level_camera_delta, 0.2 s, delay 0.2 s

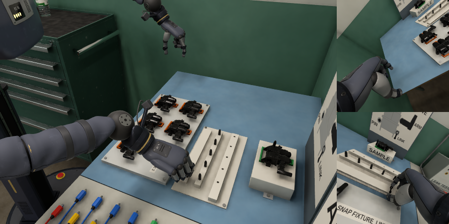R 28 538 463, 29 95 12, 88 -21 -43, 13, tips 15 27 125, 15 67 125, 7 44 74, -10 40 66, -22 39 59. L 21 430 1038, 1 100 0, -91 1 41, 45, tips 15 -6 124, 15 -87 125, 6 -44 74, -10 -40 66, -22 -39 60. Base. Camera 552, -1 59 81, 100 2 0

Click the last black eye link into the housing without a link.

R500500500500500500491t500506500i501493500m500500500r500500500l500500499 L500500500500500500499t500500500i500500500m500500500r500500500l500500500 B500500500
